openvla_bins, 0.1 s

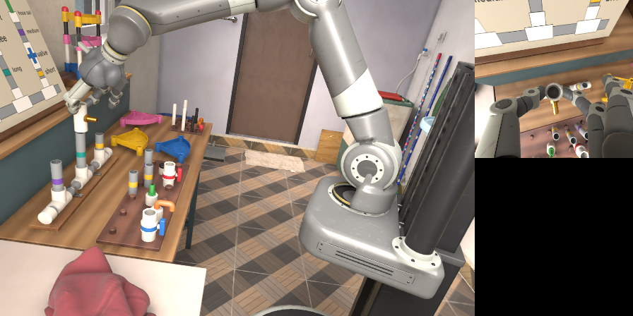R -405 -138 875, -65 58 50, 30 -41 86, 25, tips 0 -26 175, 30 97 176, 0 23 177, -30 97 176. Base. Camera 544, 15 -90 -42

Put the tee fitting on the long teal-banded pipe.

127 129 129 128 128 128 18 128 128 128 128 128 128 128 128 128 128 128 128 128 128 128
